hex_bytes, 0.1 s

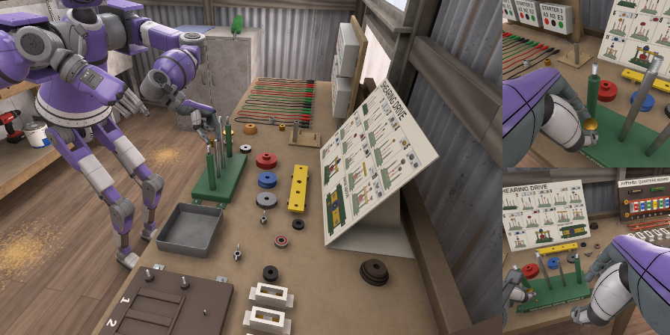R -276 289 659, 38 82 43, 75 0 -66, 26, tips 15 19 124, 15 75 125, 7 43 75, -10 40 66. L -119 436 771, 33 82 -47, -81 0 -58, 7, tips 15 -31 124, 15 -61 125, 7 -45 63, -10 -43 56. Base. Camera 529, 0 58 82, 100 0 0

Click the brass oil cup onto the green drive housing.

800800800800800800BBD8008008008008008008008008008008008007D080184A800800800FFF800800800800800800800800800800800800800800800
